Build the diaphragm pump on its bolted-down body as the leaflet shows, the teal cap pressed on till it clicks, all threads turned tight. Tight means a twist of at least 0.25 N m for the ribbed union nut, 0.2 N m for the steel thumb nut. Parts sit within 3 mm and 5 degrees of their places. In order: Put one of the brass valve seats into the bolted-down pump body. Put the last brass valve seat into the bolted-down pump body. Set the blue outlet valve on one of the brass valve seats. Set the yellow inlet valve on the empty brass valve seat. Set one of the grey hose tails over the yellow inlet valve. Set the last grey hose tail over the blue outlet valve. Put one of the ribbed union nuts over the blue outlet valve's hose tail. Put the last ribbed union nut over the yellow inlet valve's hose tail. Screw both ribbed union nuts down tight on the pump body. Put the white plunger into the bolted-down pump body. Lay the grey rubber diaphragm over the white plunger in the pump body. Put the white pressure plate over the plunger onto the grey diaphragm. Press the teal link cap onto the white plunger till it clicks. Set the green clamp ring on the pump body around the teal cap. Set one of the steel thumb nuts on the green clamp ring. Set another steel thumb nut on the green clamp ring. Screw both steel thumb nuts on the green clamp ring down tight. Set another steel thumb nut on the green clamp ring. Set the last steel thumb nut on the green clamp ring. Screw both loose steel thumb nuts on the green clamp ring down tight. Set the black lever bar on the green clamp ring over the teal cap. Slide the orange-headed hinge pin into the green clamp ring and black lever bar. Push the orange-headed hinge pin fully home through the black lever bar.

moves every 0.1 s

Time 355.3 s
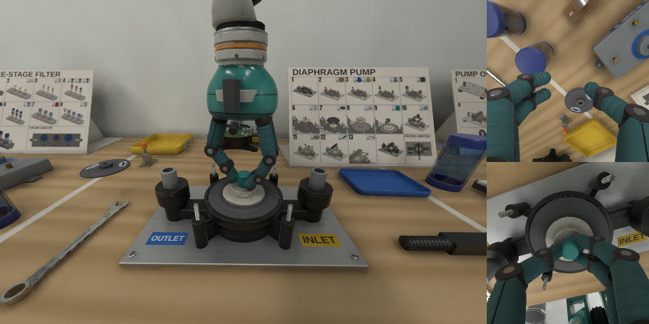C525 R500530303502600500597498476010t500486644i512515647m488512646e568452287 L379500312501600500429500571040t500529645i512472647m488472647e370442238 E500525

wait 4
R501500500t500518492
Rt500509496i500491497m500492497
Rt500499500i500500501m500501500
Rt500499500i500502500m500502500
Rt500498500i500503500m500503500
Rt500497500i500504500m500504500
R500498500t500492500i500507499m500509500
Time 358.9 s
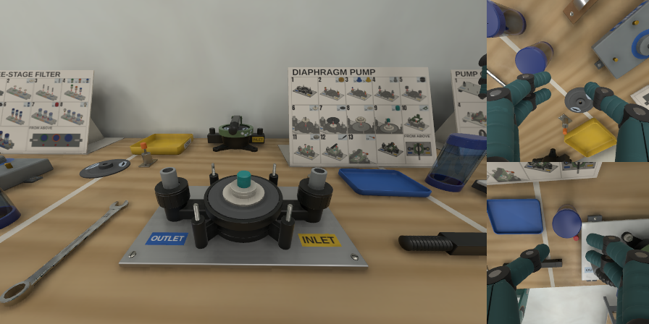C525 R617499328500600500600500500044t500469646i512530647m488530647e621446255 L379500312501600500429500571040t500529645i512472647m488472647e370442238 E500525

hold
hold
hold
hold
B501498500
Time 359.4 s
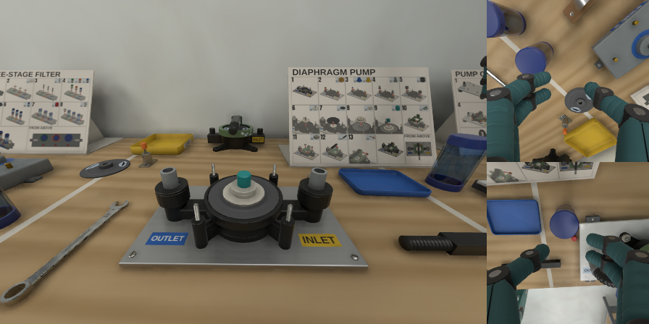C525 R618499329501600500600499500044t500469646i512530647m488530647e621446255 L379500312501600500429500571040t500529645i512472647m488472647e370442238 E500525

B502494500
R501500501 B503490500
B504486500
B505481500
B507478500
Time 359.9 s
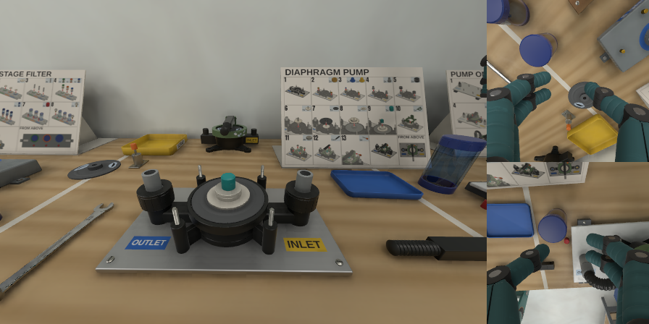C525 R618498329501600500600499500044t500469646i512530647m488530647e620446255 L379500312501600500429500571040t500529645i512472647m488472647e369442238 E500525

B508475500
B508472500
B509469500
B510467499
B511466499
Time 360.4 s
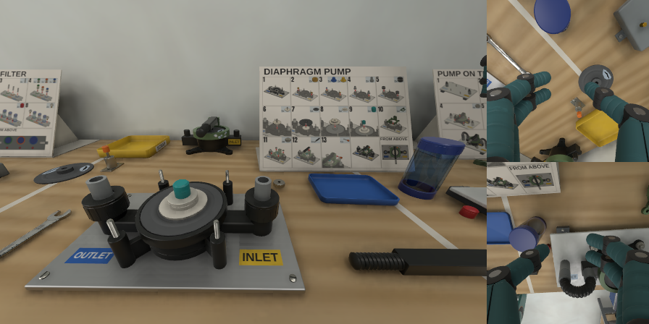C525 R618499329501600500600499500044t500469646i512530647m488530647e619446255 L379500312501600500429500571040t500529645i512472647m488472647e368442238 E500525

B511464500
B511463500
B511462500
B511462500
B511463500
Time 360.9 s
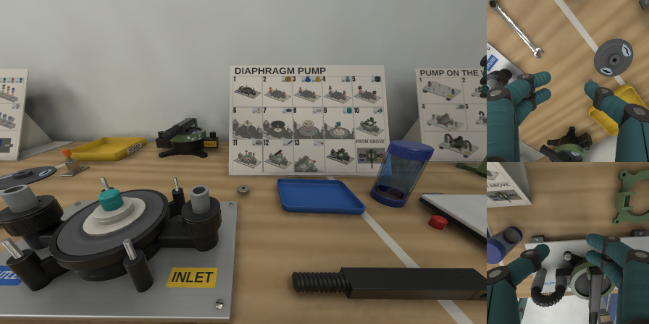C525 R618499329501600500600499500044t500469646i512530647m488530647e619446254 L379500312501600500429500571040t500529645i512472647m488472647e368442238 E500525

B511465499
B511466499
B510468500
B509470500
B508473500
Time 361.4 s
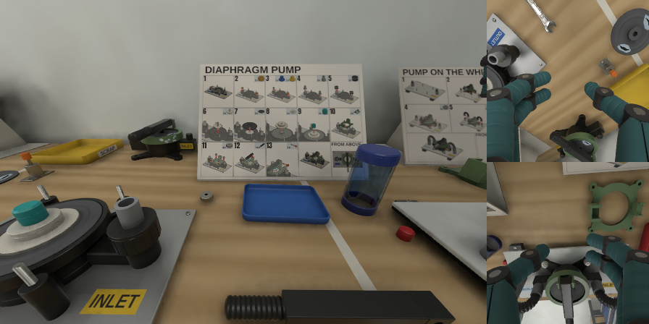C525 R618499329501600500600499500044t500469646i512530647m488530647e620446255 L379500312500600500429500571040t500529645i512472647m488472647e368442238 E500525

B507476500
B506479500
B505483500
B504487500
B503491500
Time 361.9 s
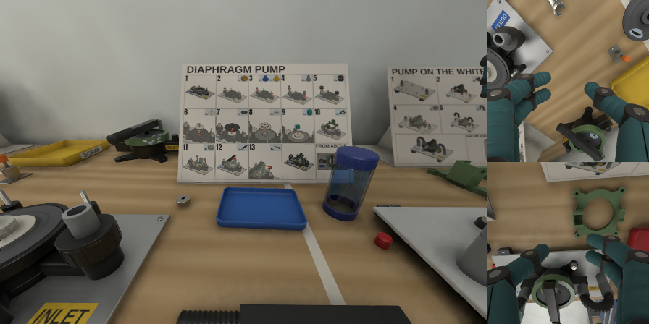C525 R618499329501600500600499500044t500469646i512530647m488530647e620446255 L379500312500600500429500571040t500529645i512472647m488472647e369442238 E500525

B502495500
hold
hold
hold
hold
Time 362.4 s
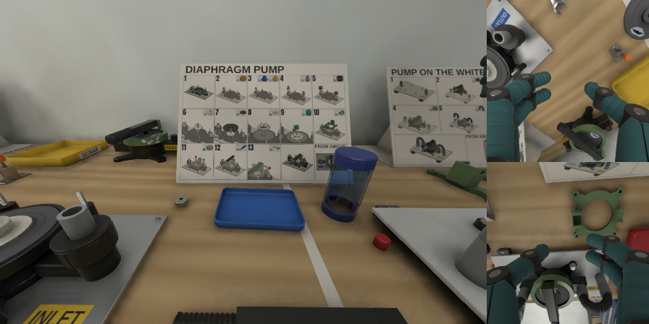C525 R618499329501600500600499500044t500469646i512530647m488530647e621446255 L379500312501600500429500571040t500529645i512472647m488472647e370442239 E500525

hold
R505514500t500501500i500499500
R509528499
R512540499500499500500
R512546500500499501500
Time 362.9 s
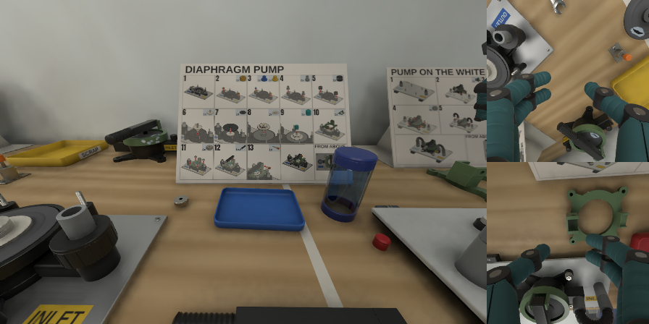C525 R622512329501600500600499500043t500469646i512529647m488530647e623450255 L379500312501600500429500571040t500529645i512472647m488472647e370442238 E500525

R510546499
R506540499
R502532500
R501523500
R500512500
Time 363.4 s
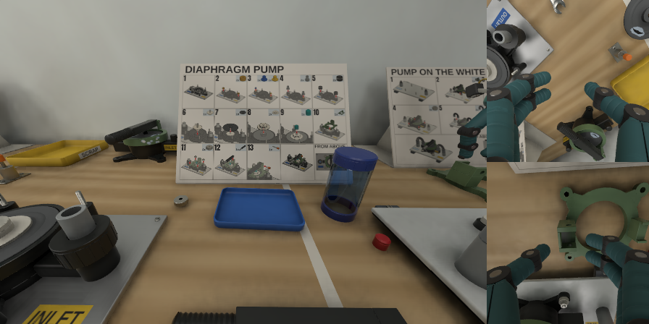C525 R624530328500600500600500500043t500470646i512529647m488530647e624458256 L379500312501600500429500571040t500529645i512472647m488472647e370442238 E500525

hold
hold
hold
R501509500500499500500t500503499i500498499m500498499
R500518500t500506499i500495499m500495499
R500521500t500502500i500498500m500499500
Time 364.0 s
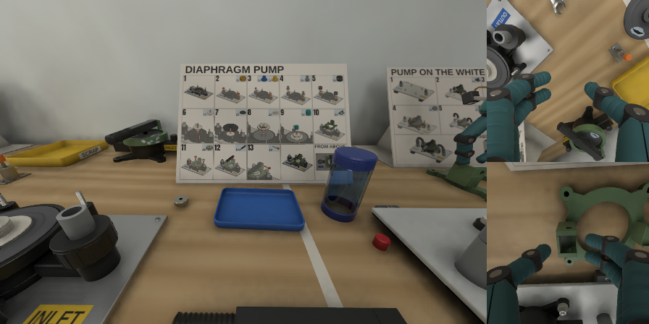C525 R624534328500600500600500501039t500472645i512528646m488528646e623460256 L379500312501600500429500571040t500529645i512472647m488472647e370442239 E500525

R500520501t500499500i500500501
R500518500
R500514500i500501500
R500507500
hold
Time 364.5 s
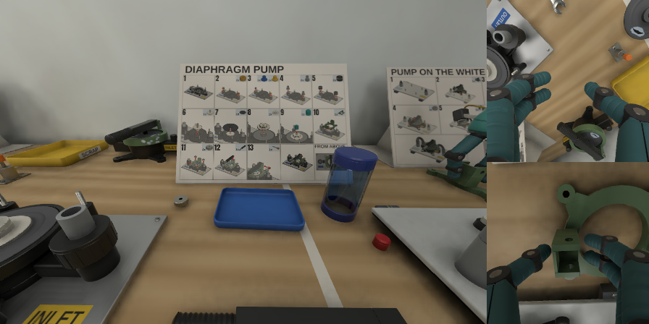C525 R624542329500600500600500501040t500471645i512528647m488528646e623464257 L379500312501600500429500571040t500529645i512472647m488472647e370442238 E500525

hold
Rt500504500i500495500m500495500
R500500500
Rt500504500i500495500
Rt500504500i500495500m500495500
Rt500504500i500495500m500495500
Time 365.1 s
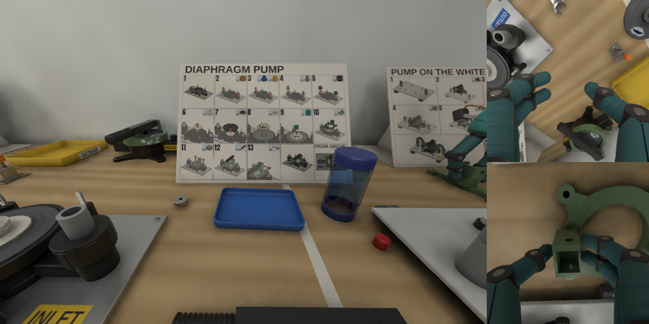C525 R624542329500600500600500501030t500475645i512522647m488523646e623464257 L379500312501600500429500571040t500529645i512472647m488472647e370442238 E500525

Rt500504500i500495500
Rt500504500i500495500m500495500
Rt500504500i500499500m500495500
Rt500499500m500499500
Rt500507498i500493498m500495498
Rt500515494i500487495m500489495
Rt500522491i500483494m500484494
Ri500484494
Ri500484494
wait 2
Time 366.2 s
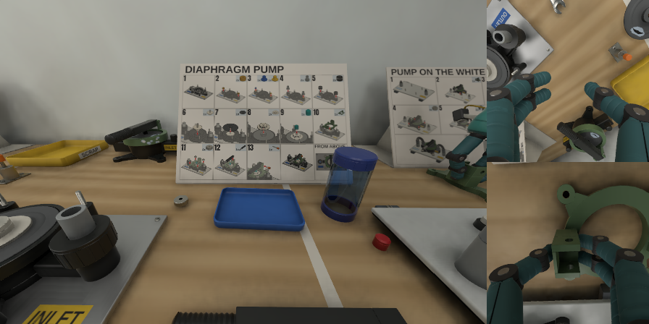C525 R624542329500600500600500501020t500480645i512518646m488517646e623464257 L379500312501600500429500571040t500529645i512472647m488472647e370442238 E500525

R500484500
R500466500e501481496
R500451500500503500500
R498446499500508500500
R490446499500514500500
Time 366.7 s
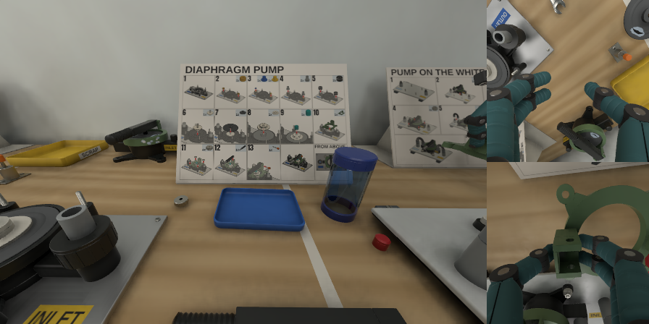C525 R624523329500600500600500496020t500480645i512518646m488518646e624455255 L379500312501600500429500571040t500529645i512472647m488472647e370442238 E500525

R479452499500518500500
R463467498500519500500
R449483497500518500500
R443492497499517500500
R442495497499517500500e489492511
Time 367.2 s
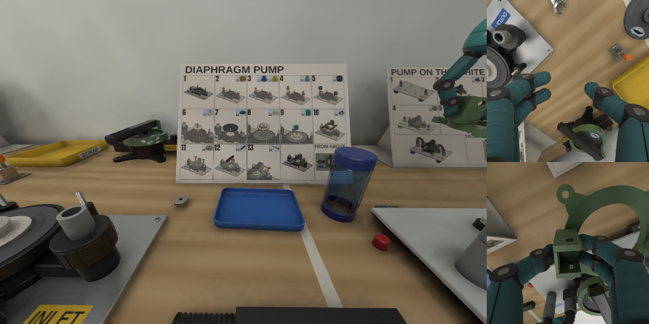C525 R599508327500600500592500460020t500480645i512518646m488518646e622448255 L379500312501600500429500571040t500529645i512472647m488472647e370442239 E500525

R442496497500517501500
R442496497500517501500
R441496496500517501500
R442495496500517500500
R442496496500517500500
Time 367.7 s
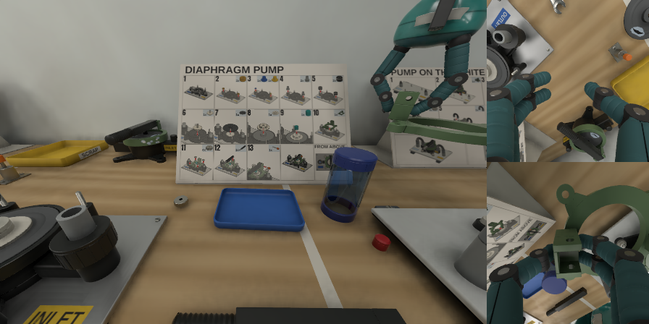C525 R567506324501600501574500433020t500480645i512518646m488518646e613445264 L379500312500600500429500571040t500529645i512472647m488472647e370442238 E500525

R441496497500517501500e473492521
R442496496500517501500
R442495496499517501500
R442495496499517501500
R442496496500517501500
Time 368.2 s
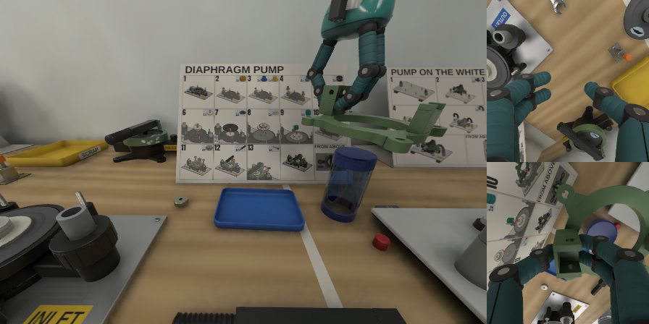C525 R535503322500600500549500413020t500480645i512518646m488518646e596442276 L379500312500600500429500571040t500529645i512472647m488472647e370442238 E500525

R442496496500517500500
R442495496500517500500e455493515
R442496496500517501500e454493512
R443496496500517501500
R444497495500516500500
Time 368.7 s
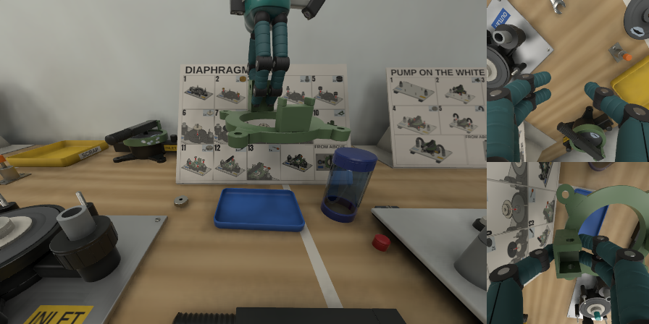C525 R504501320501600500519500402020t500480645i512518646m488518646e571439283 L379500312500600500429500571040t500529645i512472647m488472647e370442239 E500525

R448496495500515500500i500483494m500484494
R457497497500512501500
R468498498500509501500
R483498499500505501500
R496499499500502500500
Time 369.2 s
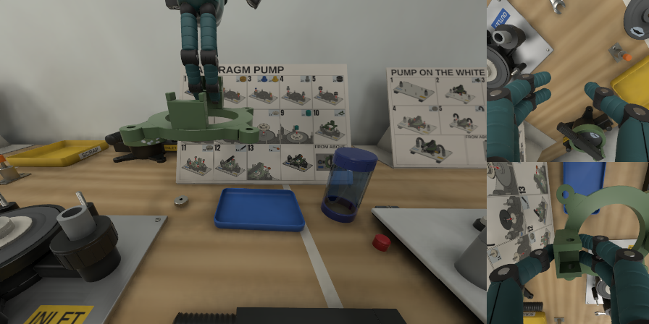C525 R486500319500600500501500400020t500480645i512518647m488518646e552439284 L379500312501600500429500571040t500529645i512472647m488472647e370442238 E500525

hold
R501500500
hold
B499503500
B497507500
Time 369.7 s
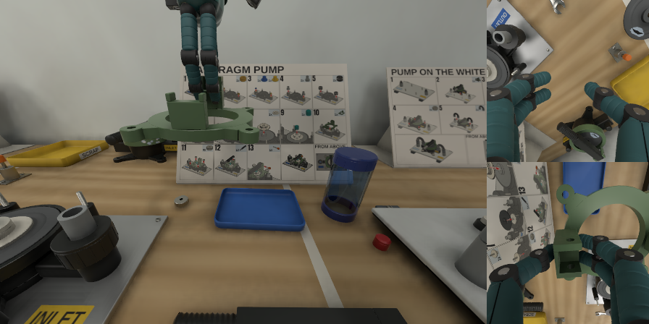C525 R486500319501600500501500400020t500480645i512518647m488518646e551439284 L379500312500600500429500571040t500529645i512472647m488472647e370442238 E500525

B496512500
B494517500
B492521500
B491525500
B490528500
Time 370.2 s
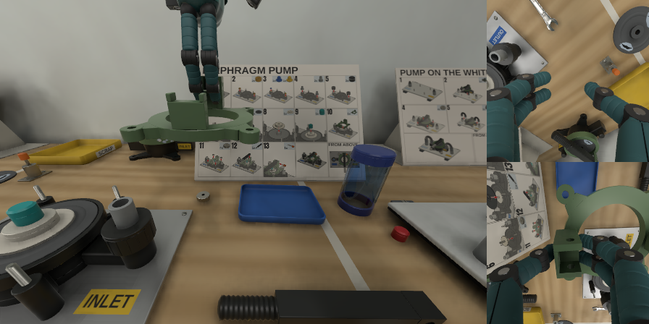C525 R486500319500600500501500400020t500480645i512518647m488518646e553439285 L379500312500600500429500571040t500529645i512472647m488472647e371442239 E500525

B488531500
B487534500
B487535500
B487536500
B487536500
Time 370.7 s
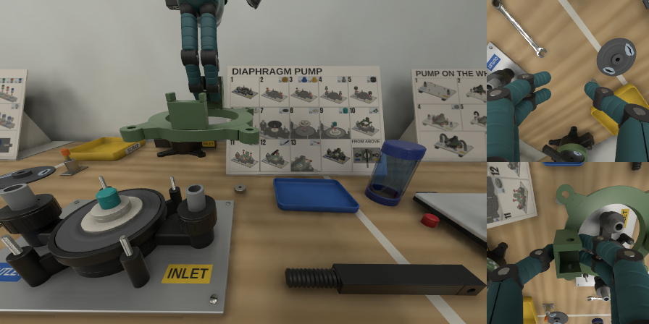C525 R486500319501600500501500400020t500480645i512518647m488518646e554439285 L379500312500600500429500571040t500529645i512472647m488472647e372442239 E500525

B487536500
B487535500
B488534500
B489531500
B489528500
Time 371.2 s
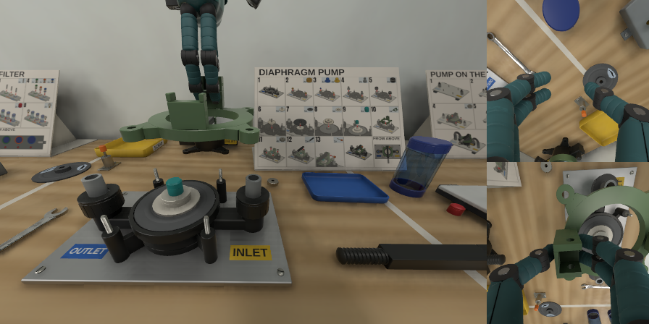C525 R486500319501600501501501400020t500480645i512518647m488518646e552439284 L379500312501600500429500571040t500529645i512472647m488472647e370442239 E500525

B491525500
B492521500
B494516500
B496512500
B497507500
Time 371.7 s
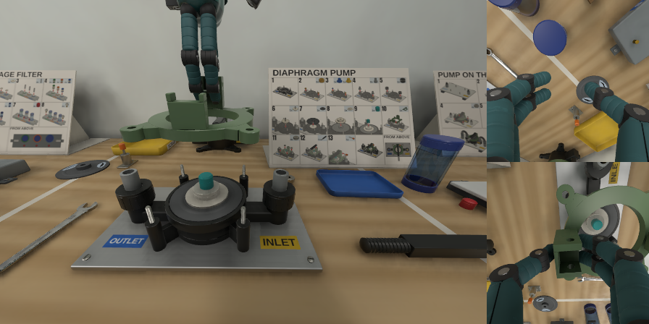C525 R486500319501600501501501400020t500480645i512518647m488518646e552439284 L379500312501600500429500571040t500529645i512472647m488472647e371442239 E500525

hold
hold
hold
hold
hold
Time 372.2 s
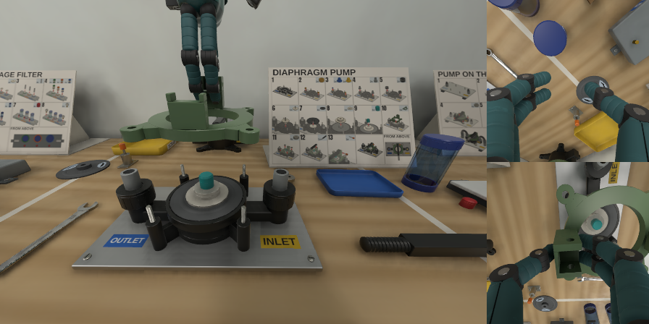C525 R486500319501600500501500400020t500480645i512518647m488518646e552439284 L379500312500600500429500571040t500529645i512472647m488472647e370442238 E500525

hold
hold
hold
R499514499
R498528499
R498536499499500501500
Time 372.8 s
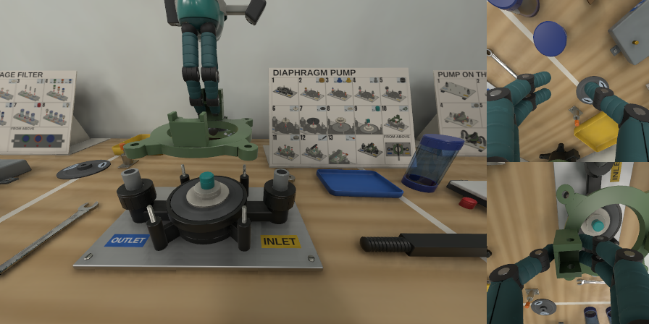C525 R486506319501600500501500400020t500480645i512518647m488518646e552442285 L379500312501600500429500571040t500529645i512472647m488472647e370442239 E500525

R498536499
R499531498
R500522499
R500511500
hold
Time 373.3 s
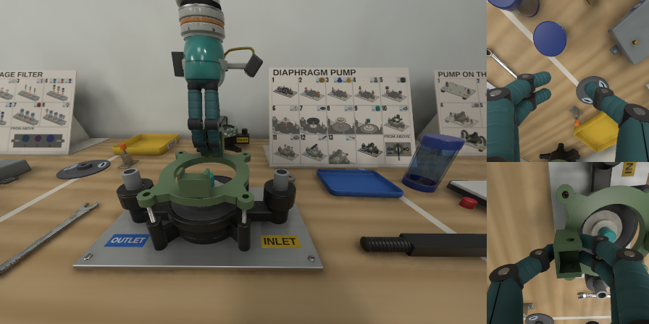C525 R486521318500600500501500400020t500480645i512518647m488518646e552449287 L379500312501600500429500571040t500529645i512472647m488472647e370442238 E500525

hold
hold
R500501500499500500500
R499503500497501499500
R499504500497501498500t500519493i500482493
R500505500498500499500
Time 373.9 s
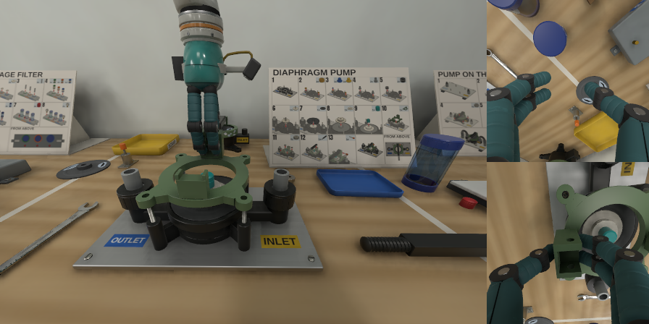C525 R485522318501600497500497400020t500480645i512518647m488518646e550451287 L379500312501600500429500571040t500529645i512472647m488472647e370442238 E500525

R500505500
R500505500499500500500
R500505500
R500505500
R500504500
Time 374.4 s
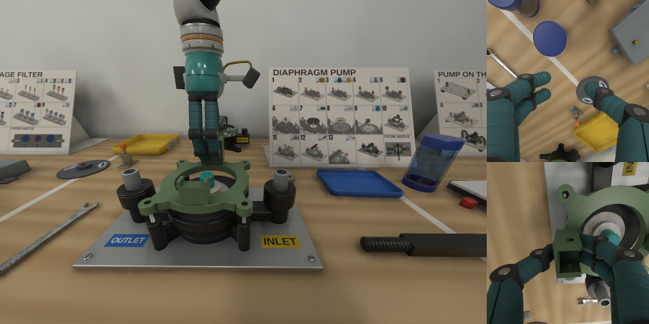C525 R485525318501600496500496400020t500480645i512518647m488518646e549453287 L379500312501600500429500571040t500529645i512472647m488472647e370442238 E500525

R500504500
R500505500
R500505500
R500505500
R500505500
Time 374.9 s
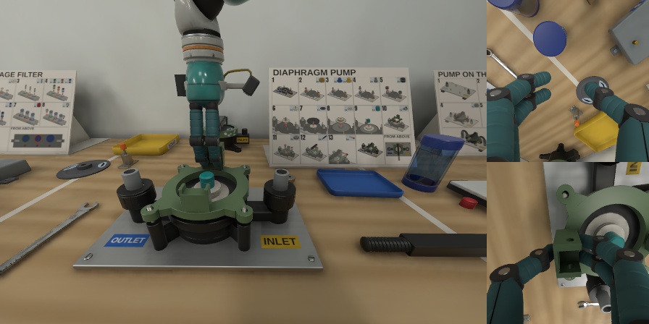C525 R485527318501600496500496400020t500480645i512518647m488518646e549454287 L379500312501600500429500571040t500529645i512472647m488472647e370442238 E500525

R500505500
R500505500
hold
R500501499
hold
hold
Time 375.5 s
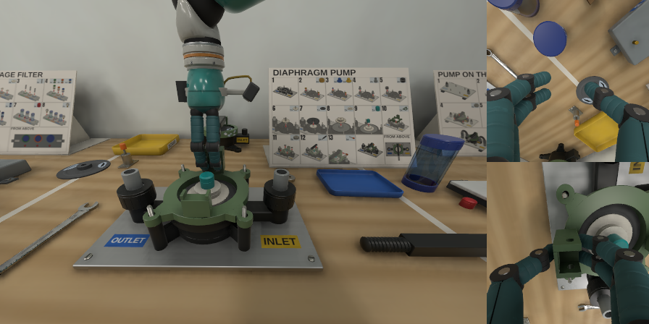C525 R485529318501600496500496400020t500480645i512518647m488518646e549455288 L379500312501600500429500571040t500529645i512472647m488472647e370442238 E500525

R500502500t500514495i500486495m500487496
R500502500500501500500t500505499i500495499m500496499
Rt500499500i500501500m500501500
R500502500500499500500t500498500i500502500m500502500
Rt500497500i500503500m500503500
R500498500500500500500t500496500i500504500m500504500
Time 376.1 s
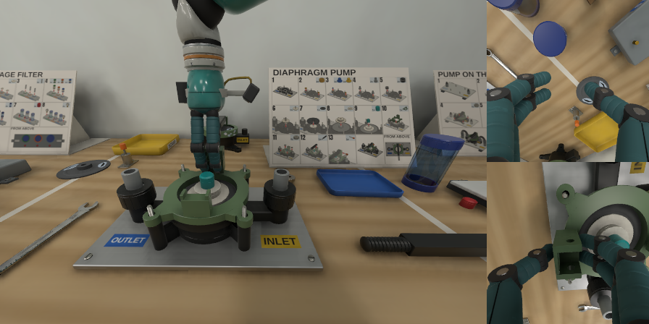C525 R485530318501600496500496400025t500478645i512520647m488520647e549455288 L379500312501600500429500571040t500529645i512472647m488472647e370442239 E500525

R500482500t500493500i500507500m500506500
R501466500500502500500t500496500i500504500m500504500
R508457501500508499500t500496500i500505500m500505500
R519456502500513499500
R536469504501515500500
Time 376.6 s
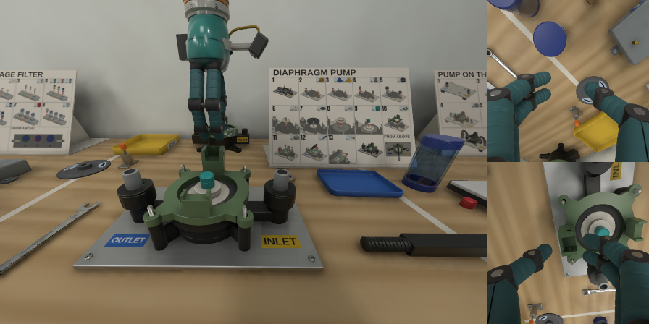C525 R489512319502600497489497401038t500472645i512527647m488527647e554445286 L379500312501600500429500571040t500529645i512472647m488472647e370442238 E500525

R552485506500515500500
R559493507500515500500
R559495507500516499500
R559495507500517499500e544491487
R559495507500516499500
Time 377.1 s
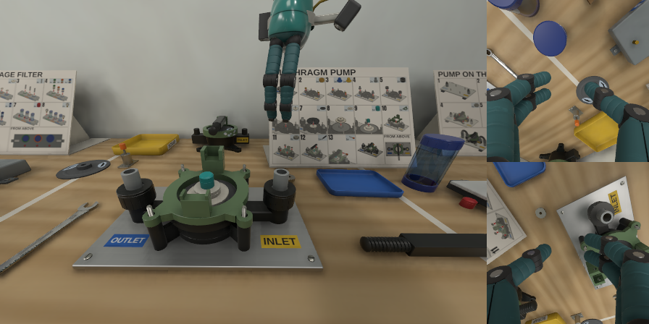C525 R520507322501600497460498409040t500471645i512528647m488528647e580440282 L379500312501600500429500571040t500529645i512472647m488472647e370442238 E500525

R560495507501516499500
R560496507501516499500
R559495507500516500500
R559495507500516500500
R560496507501516499500
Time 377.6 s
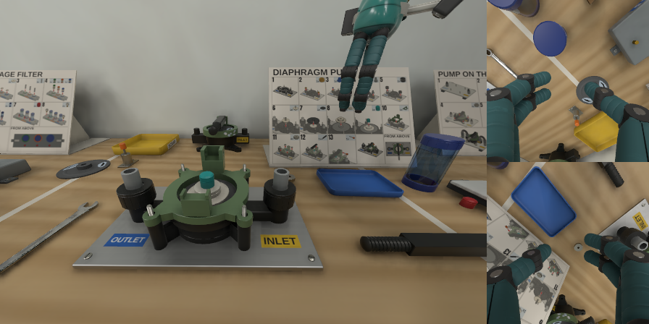C525 R553504326500600498434499425040t500471645i512528647m488528647e601439271 L379500312501600500429500571040t500529645i512472647m488472647e370442238 E500525

R560496507501516499500
R559495507500517500500e520498482
R560495506500517500500
R559494506501516499500
R559496506500516499500
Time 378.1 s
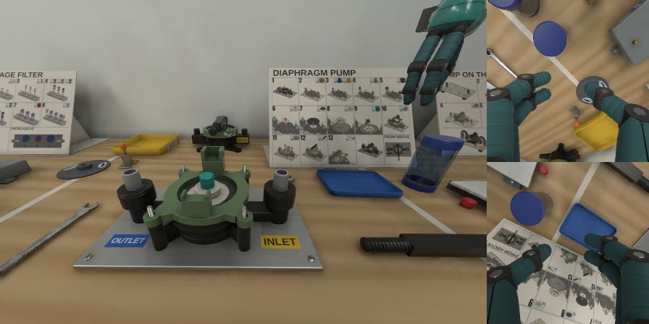C525 R586502330500600499414500450040t500471645i512528647m488528647e613439261 L379500312501600500429500571040t500529645i512472647m488472647e370442239 E500525

R557496506500516500500
R553496506501514500500
R545496505501512499500
R533497503500509499500
R519499502500505499500
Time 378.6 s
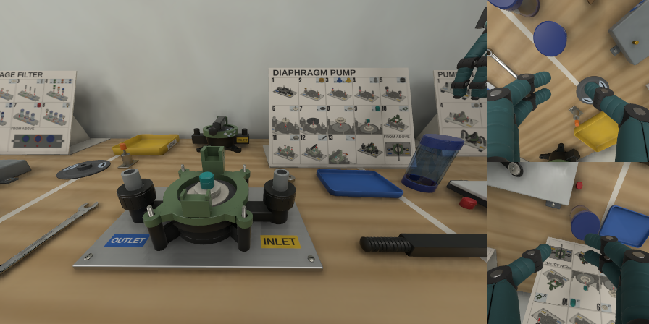C525 R612499333500600500404500473040t500471645i512528647m488528647e616442259 L379500312501600500429500571040t500529645i512472647m488472647e370442238 E500525

hold
R500500500
hold
hold
B500499500
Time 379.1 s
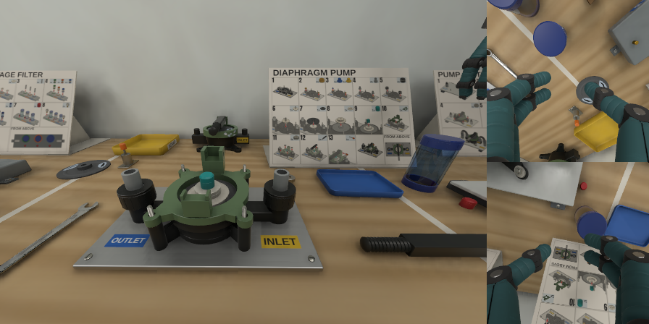C525 R613499333500600500404500474040t500471645i512528647m488528647e616442259 L379500312501600500429500571040t500529645i512472647m488472647e370442238 E500525

B501497500
B501494500
B501492500
B501490500
B502487500
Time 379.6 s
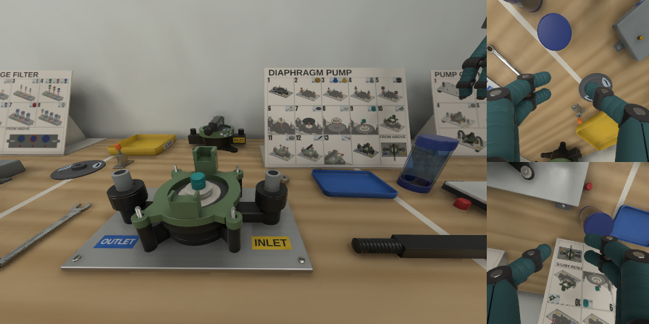C525 R613499333500600500404500474040t500471645i512528647m488528647e616442259 L379500312501600500429500571040t500529645i512472647m488472647e369442238 E500525

B502485500
B502483500
B503481500
B503479500
B503477500
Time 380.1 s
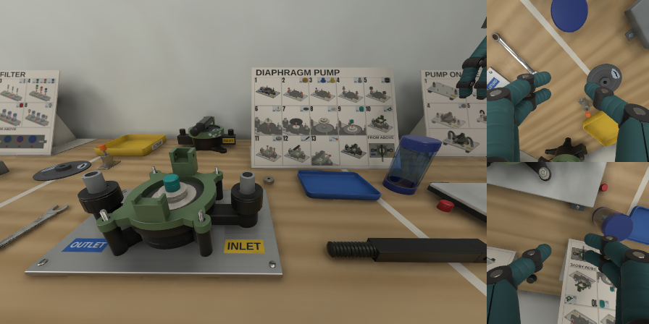C525 R613499333500600500404500474040t500471645i512528647m488528647e617442259 L379500312501600500429500571040t500529645i512472647m488472647e370442238 E500525

B504475500
B504474500
B504472500
B504470500
B505468500
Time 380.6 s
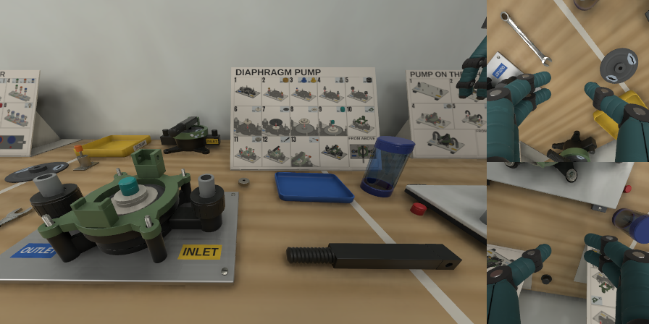C525 R613499333500600500404500474040t500471645i512528647m488528647e615442259 L379500312501600500429500571040t500529645i512472647m488472647e369442238 E500525

B505467500
B505466500
B505465500
B505464499
B505463499
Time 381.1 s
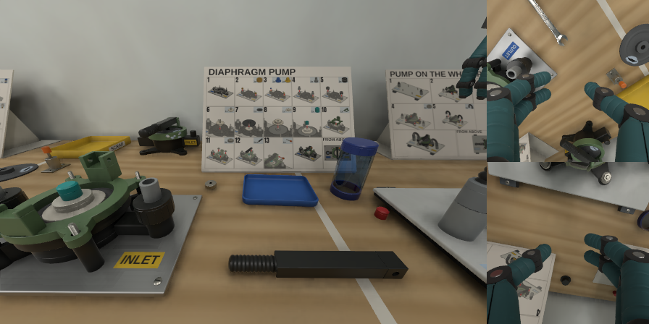C525 R613499333500600500404500474040t500471645i512528647m488528647e614442259 L379500312501600500429500571040t500529645i512472647m488472647e368442238 E500525

B505462500
B505462500
B506461500
B506461500
B506460500
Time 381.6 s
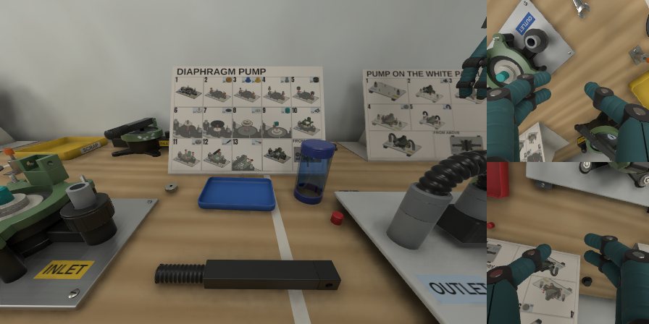C525 R613499333500600500404500474040t500471645i512528647m488528647e614442258 L379500312501600500429500571040t500529645i512472647m488472647e368442238 E500525

B505461500
B505461500
B506461500
B506461500
B506461500
